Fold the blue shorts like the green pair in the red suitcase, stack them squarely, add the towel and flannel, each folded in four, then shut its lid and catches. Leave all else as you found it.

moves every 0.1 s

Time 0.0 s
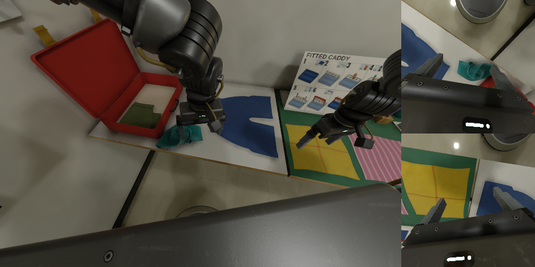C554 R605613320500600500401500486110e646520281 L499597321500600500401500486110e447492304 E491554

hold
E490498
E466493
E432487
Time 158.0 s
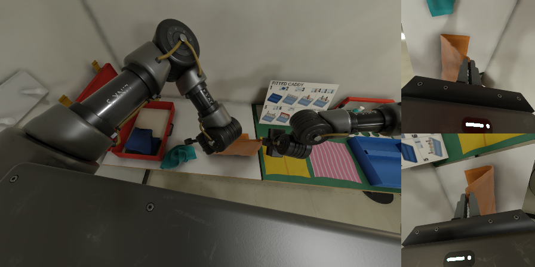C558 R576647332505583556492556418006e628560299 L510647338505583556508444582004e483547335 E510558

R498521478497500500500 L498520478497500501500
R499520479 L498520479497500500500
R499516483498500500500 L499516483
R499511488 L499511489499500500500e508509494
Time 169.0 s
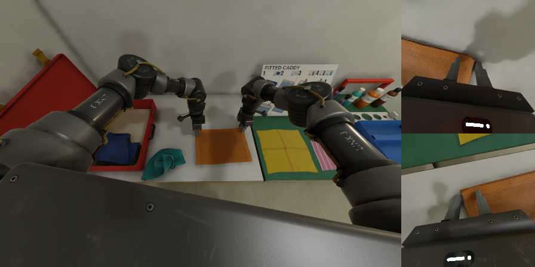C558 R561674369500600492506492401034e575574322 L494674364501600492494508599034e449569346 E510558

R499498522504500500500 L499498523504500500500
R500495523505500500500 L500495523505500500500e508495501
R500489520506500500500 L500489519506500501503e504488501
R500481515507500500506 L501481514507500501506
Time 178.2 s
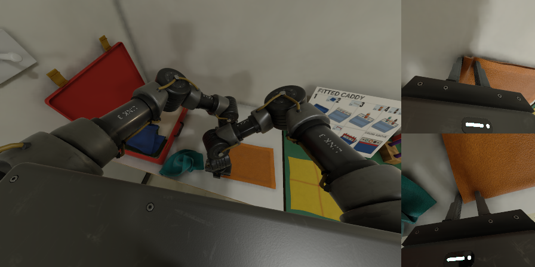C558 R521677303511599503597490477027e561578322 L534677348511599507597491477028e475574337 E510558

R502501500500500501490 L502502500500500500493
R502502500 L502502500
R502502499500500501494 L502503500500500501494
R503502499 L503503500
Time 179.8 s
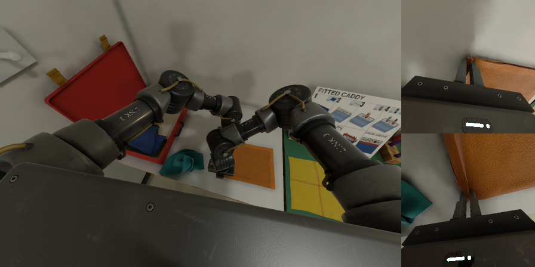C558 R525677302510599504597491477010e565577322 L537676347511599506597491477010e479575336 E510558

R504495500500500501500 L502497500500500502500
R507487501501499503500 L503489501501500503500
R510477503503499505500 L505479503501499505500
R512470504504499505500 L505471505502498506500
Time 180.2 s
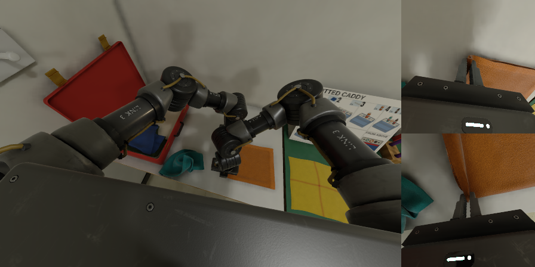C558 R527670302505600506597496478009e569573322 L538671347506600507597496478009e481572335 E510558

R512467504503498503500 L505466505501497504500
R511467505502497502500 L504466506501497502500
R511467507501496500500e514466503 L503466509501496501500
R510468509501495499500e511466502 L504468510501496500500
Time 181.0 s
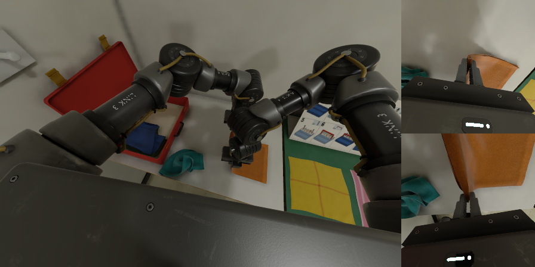C558 R534650307503599510599499485009e579553324 L541650353503599510599499485008e484557335 E510558

hold
hold
L500500499
hold
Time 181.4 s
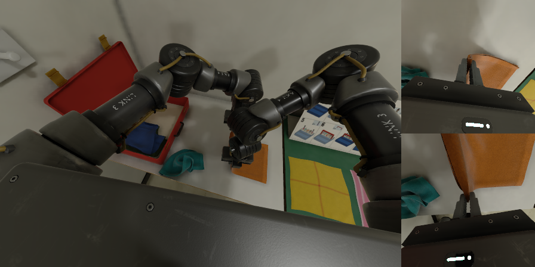C558 R534650307503599510599498485009e580553324 L541650352503599510599499485008e484557335 E510558

R500499500500499500500 L501499500
R503494502500498500500 L501494504501497499500
R507486506501495499500 L500486508501495498500
R511478510502493498500 L499478513502492498500
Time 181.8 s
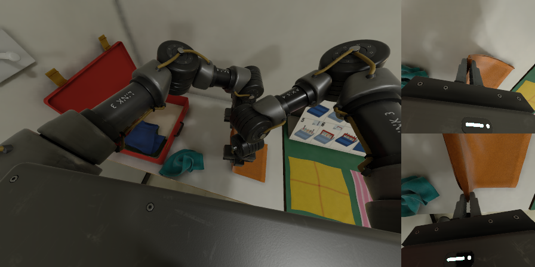C558 R536647309504599511599498490009e581550323 L541647354504599511599497489008e483556336 E510558

R513473513502491498500e509464495 L498473516502491498500
R513471515502490498500e508456493 L496471516502490498500
R512471516502489498500 L495470516502489498500
R510471516502489498500 L494471515503489498500e492477503
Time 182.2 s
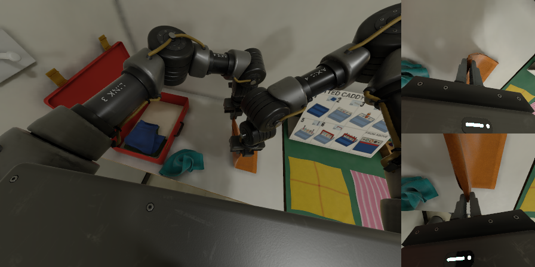C558 R541637314505599514600495502009e585535321 L540637360505599514600495501008e481549337 E510558

R510471518503489497500 L493471515503488497500e491474503
R509470519503488496500 L491470514503487497500e486475504
R508468520503486496500 L489468513503485496500e484479505
R507468520503485495500 L486468513503485495500e482474504
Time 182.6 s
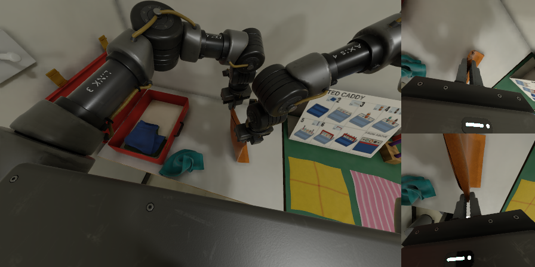C558 R545623323506598520597489522009e590524317 L536623367506598520597489522008e476540339 E510558

R507468521503484495500 L484468514503484495500e480472503
R507470521503484495500 L482470514503484495500e480475503
R507472522503485495500 L481472513502484495500e479475502
R507478522503485495500 L480478512502485495500e480479502
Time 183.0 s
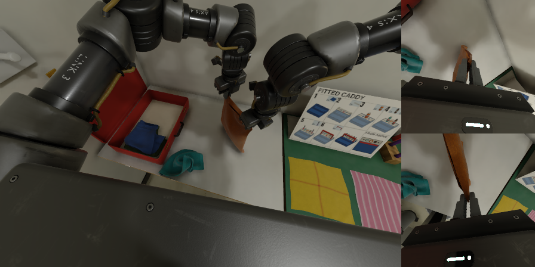C558 R548611331509596525589481542009e593514312 L528611372508596525589481542008e467529340 E510558

R506483523503485495500 L479483511502485496500e478487503
R503487524502484495500 L476487511502484495500
R499490525501484495500 L475490511501484495500
R494492528501485494500 L473492511501484494500e471495505
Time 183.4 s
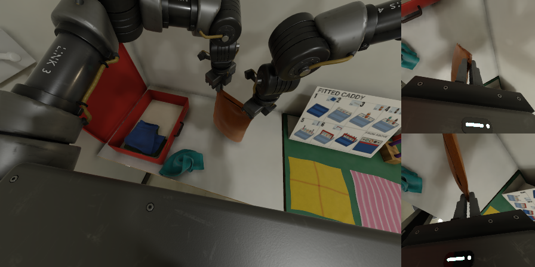C558 R549606341509595529576474560008e595512310 L519606377509595529576474559008e457525342 E510558

R490493529501485494500 L471493511501484494500e472489502
R486494530501485494500 L469494511501485494500e471491502
R484494530501484494500 L469494510501485495500e470495502
R484496530501484494500 L470496510500484495500e470500503
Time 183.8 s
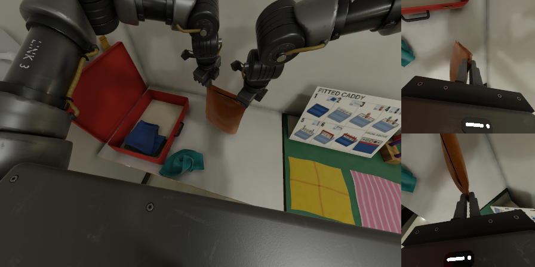C558 R543603354511594532559468574006e588511312 L507603381510594533559468574008e445522343 E510558

R485498529501485495500 L470498510500484494500e471501502
R484500529500486495500 L471501509500485495500
R483502529500486495500 L470502508499486495500
R481503528499486495500 L471503507499486495500
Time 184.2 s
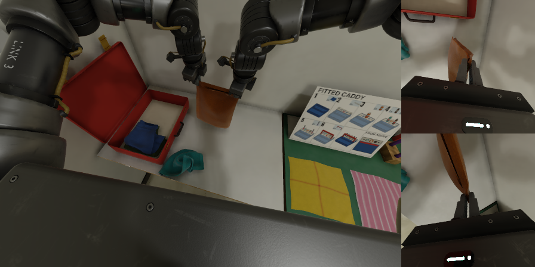C558 R537604366511593534541465584006e579513315 L495604385510593534540465584008e433523344 E510558

R480505527499487495500 L471505507499487495500
R482505522499489496500 L476505505499489496500
R487504515500492497500 L483503504499492497500
R494502507 L492502501
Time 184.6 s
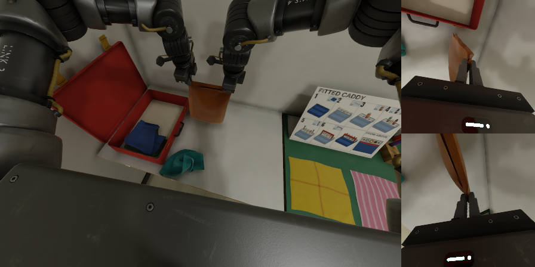C558 R530605374511593534527464589006e570516317 L487605387511593535527464589008e425525344 E510558

hold
hold
L501499500
R500500500
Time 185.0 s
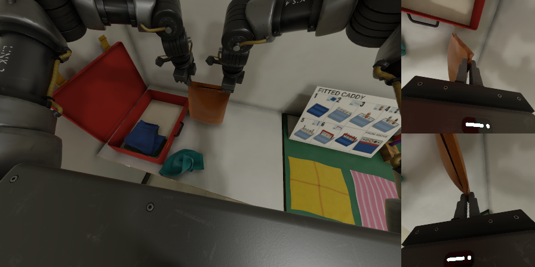C558 R530606374511593535527464589006e568516318 L486605387510593535527464589008e423526344 E510558

hold
hold
R501499500500499500500
hold
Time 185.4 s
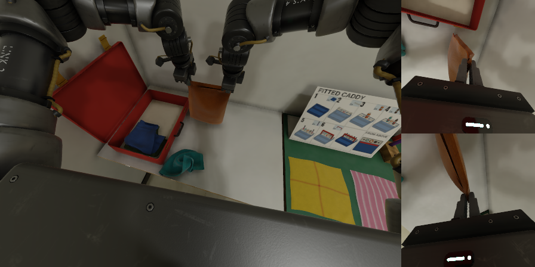C558 R530605374510593535527464589006e569516318 L486605387510593535527464589008e424526344 E510558

hold
hold
hold
hold
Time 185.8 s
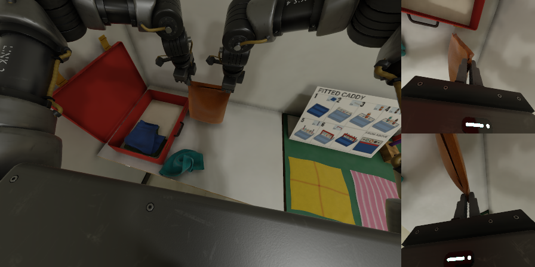C558 R530605374510593535526464589006e569516318 L486605387510593535527464589008e424526344 E510558

hold
hold
hold
hold
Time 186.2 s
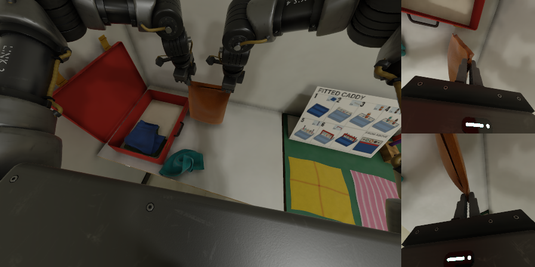C558 R530605374510593535526464589006e569516318 L486605387510593535527464589008e424526344 E510558

hold
hold
hold
hold
R499506497499500500500 L499506498499499500500
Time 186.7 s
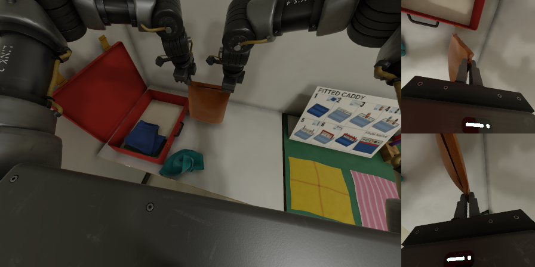C558 R530605374510593535526464589006e569516318 L486605387510593535527464589008e424526344 E510558

R499513495 L498513495
R498521492499500500500 L497520492
R497524489498500500500 L497523489498500500500
R496525485 L496525486
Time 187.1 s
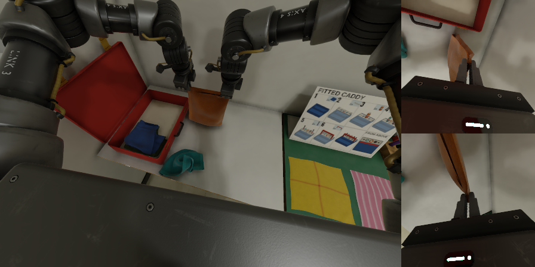C558 R529611372510594533527465590006e569521319 L485611385510594534526465590008e423530345 E510558

R496523483498500500500 L495523483498500501500e497510502
R495522480498499501500 L494521480498500501500e496507501
R494521478498499501500 L494520478
R494520477498500500500 L494521477498499500500
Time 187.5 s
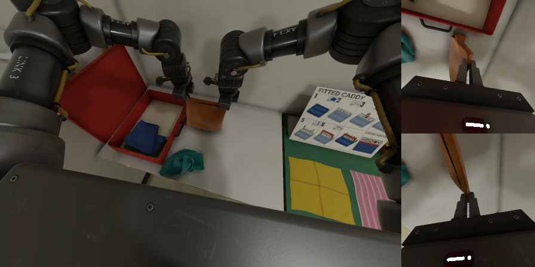C558 R527622364509595531527468591006e569526321 L483622377509595531527468591008e421534346 E510558

R494520478498500500500 L494520477498499500500
R494521478497500500500 L493520478497500501500
R494520478 L493520479
R494520478498500501500 L494521479498500501500
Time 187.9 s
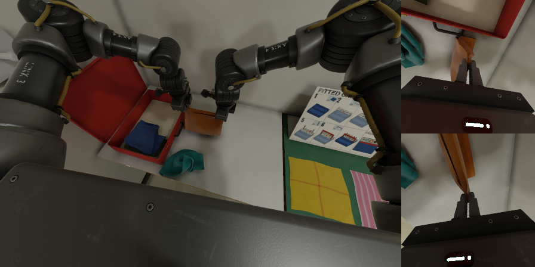C558 R525630355509596528527471592006e568531322 L481630368508596528527471592008e420539346 E510558

R494520479498500501500 L494520478498499500500
R494521478 L494520478497499500500
R494521478498500500500 L493520479497500501500
R494520479497499500500 L493520479
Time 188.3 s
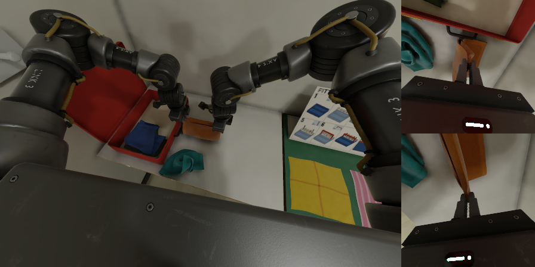C558 R522639346508596526528473592006e566537324 L478638359508596525527474593008e418545347 E510558

R495519480 L494519479498500501500
R496515483498500501500 L496516483
R497511487 L497511488
L498506494499500500500e500502500
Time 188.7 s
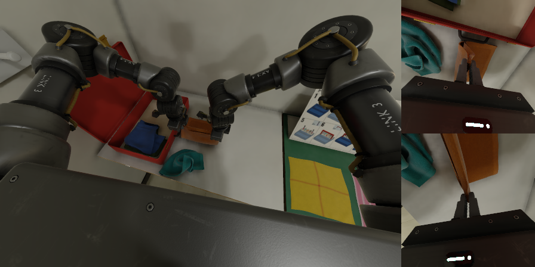C558 R520645340507597523528476593006e564542325 L476645353507597524527475593008e418550347 E510558

R500502497 L499502497
hold
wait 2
R500500500
hold
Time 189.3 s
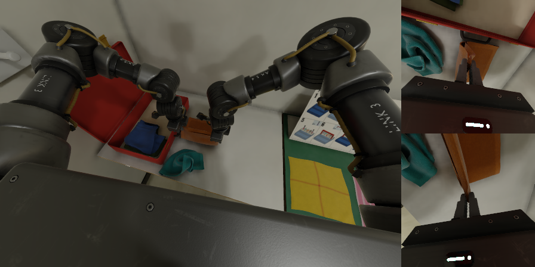C558 R520645339507597523528476593006e564542325 L476645352507597523527476593008e418550347 E510558

hold
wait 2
R502503505 L501503505
R503508511499500500500 L502508511499500500500
R504513518498500500500 L504513518498500501500
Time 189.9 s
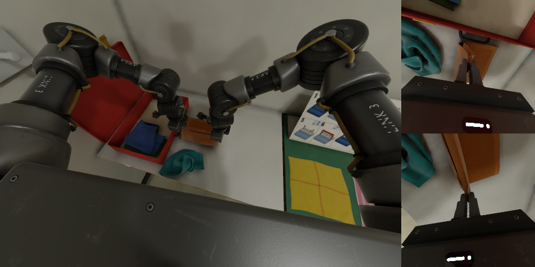C558 R520647341507597523528476593006e565543325 L476647354507597523527476593008e419551348 E510558

R505516522498500500500 L505515523498500501500
R506517524498500501500 L506517524498500501500
R506517524498500501500 L505517524498500500500
R506517523498500501500 L505517523498500500500
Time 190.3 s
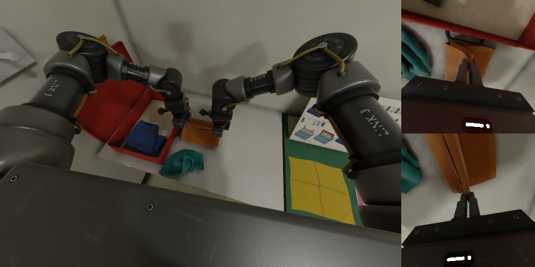C558 R522653350506598520528479594006e566549325 L478654363506598520528479594008e421556347 E510558

R506518523498500500500 L505517524498500501500
R506518523498500500500 L505518523498500501500e515510501
R505518524498499501500e498520499 L505519523498500501500e516511501
R506519523498499501500e499524499 L505519523498499500500e516511500
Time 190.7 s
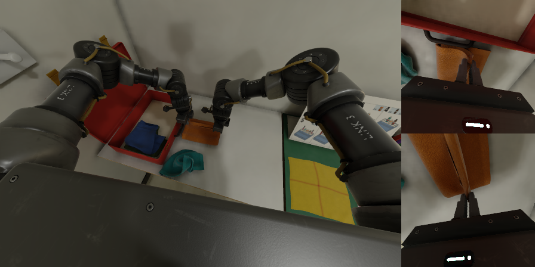C558 R525661360506598517528482594006e564557325 L481662373505598517528482594008e427561348 E510558

R506520522498500501500e494525499 L506519522498499500500
R506519523498500500500 L506517523498500501500
R505518521498500500500 L505518521
R504514517 L504515517499500500500
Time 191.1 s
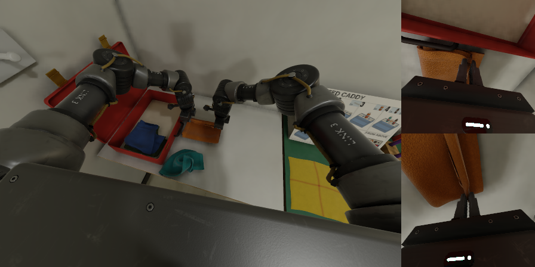C558 R527669369505599514528486595006e560565324 L483669382504599514528485595008e435566348 E510558

R504510512 L502510513
R502506506500500500500 L501505506
hold
hold
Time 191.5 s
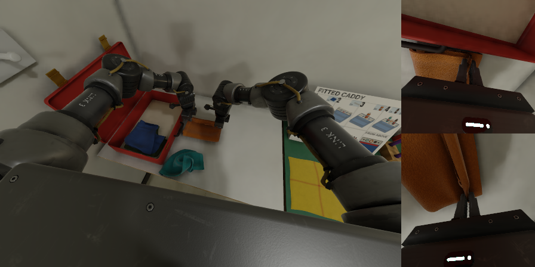C558 R528672372504599513528486595006e557569324 L484672385505599514528486595008e438569347 E510558

R500500500
hold
hold
hold
R502501503500500500513 L501501504500500501512
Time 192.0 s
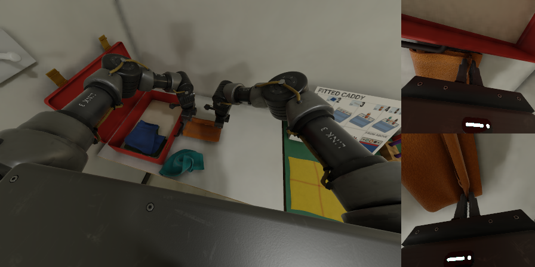C558 R528672372505599513528486595006e557568324 L484672385505599514528485595008e438569347 E510558

R503502507500500500522 L502502507500500501521
R503502509501500500500e498509498 L503503509
R502502510501500500514e497509497 L503502510500500500519
R502501509501500500500e496506498 L503501509501500499500
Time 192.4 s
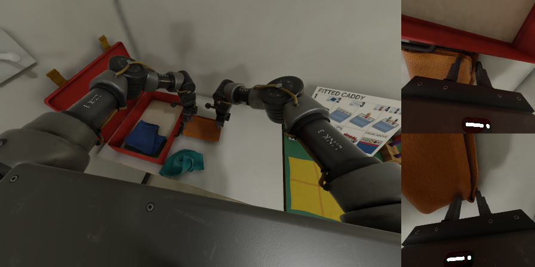C558 R529673376504599514528485595034e556571323 L485673389504599514528485595034e441570347 E510558

R502500509502500500500e496504500 L503500509
R502499510e495504499 L502500509502500500500
R503500510502500499500e494506498 L503500510502500500500
R503500510e492506497 L503500509
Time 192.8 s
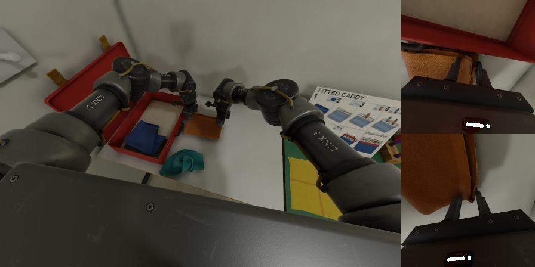C558 R530673380505599516528483595034e554573322 L486673393505599516528483595034e444571347 E510558

R503500509e492506497 L503500510502500499500
R502500510501500500500 L503500510
R502500509502500500500 L502499509
R502495506 L502495506501500500500
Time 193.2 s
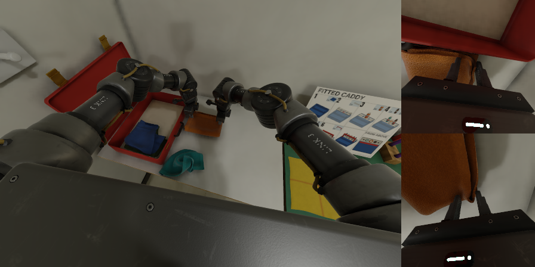C558 R531673383505598518528481594034e551575322 L487672396505598518528482594034e447572346 E510558

R502489502 L502489502
R502483500 L502483500
R502479499 L502479498
R502477497 L501478496
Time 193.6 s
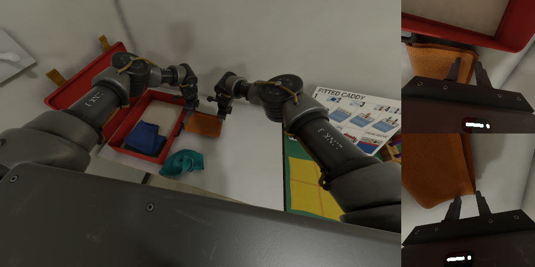C558 R532665384505598518528481594034e555570323 L488665396505598518528481594034e445568347 E510558

R502478493499500500500 L501478494499500500500
R501480488 L502480489
R501481486499500500500 L501481486
R501486487 L500486486499500501500
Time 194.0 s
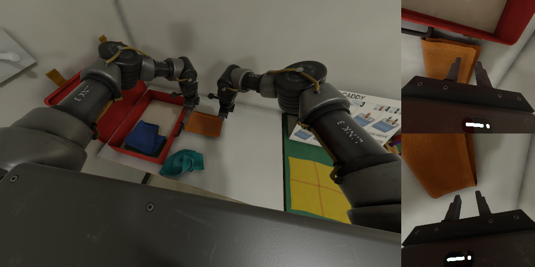C558 R532657379505598518528482594034e562562325 L488658392505598518528482594034e441561348 E510558

R500490489 L501489490
R501495494499500500500 L500495495
R500498498
hold
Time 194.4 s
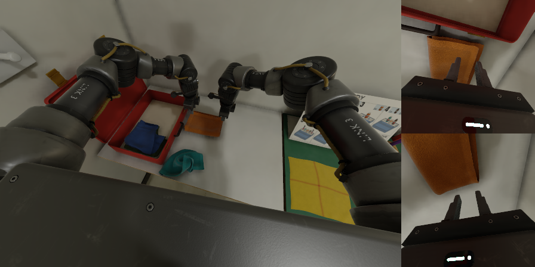C558 R532656377505598517528482594034e565559325 L488656390505598517528483594034e439559348 E510558

hold
L500500499
R504498495 L502500498500502500503
R512496487 L504499498501506501500
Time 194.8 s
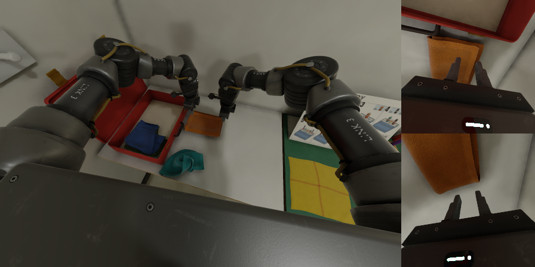C558 R533655376505598517527482595034e566559325 L489656390505598517530483594034e440559348 E510558

R522492476499500500504 L507498497502510502508e507494501
R531490466498499500500 L510497496503514504500e510492500
R533488462498499501503 L512497494503516504504e511492500
R531489461498499501500 L512497494503517504500
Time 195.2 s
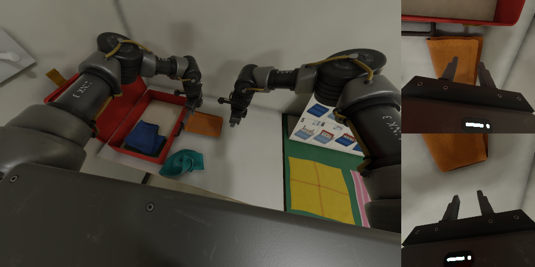C558 R543652364505599515527484595041e583554323 L492655388504598519546481587046e443557348 E510558

R525490463498499500503 L512498494503518504504
R518491466498498500500 L512500494503518505500
R511493469498498500500 L513500494503517505500
R507494470498497500500 L513500494503517506500
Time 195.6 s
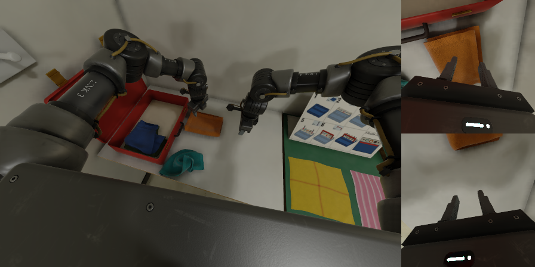C558 R552648349504599513524486596044e597551319 L498655386502597523569482570050e448555348 E510558

R503495472498497500500 L515500493503516506500
R501495473498497500500 L515500493502516507500
R500496473498497500500 L515501493502516507500
R501496475498497500500 L515502493503517507500e519503496
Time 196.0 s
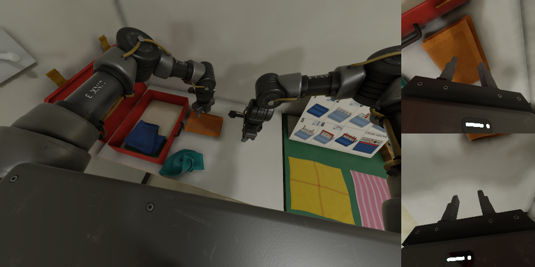C558 R552646338503599511520488597044e601549317 L504655383499596526585487552050e456554347 E510558

R500497475498497500500 L515503492503517507500e517506496
R499497475498497500500 L516503492502516506500e518505496
R498497475498497500500 L517503492502516506500e519504495
R498496476498497500500 L516503493503517507500e519504494
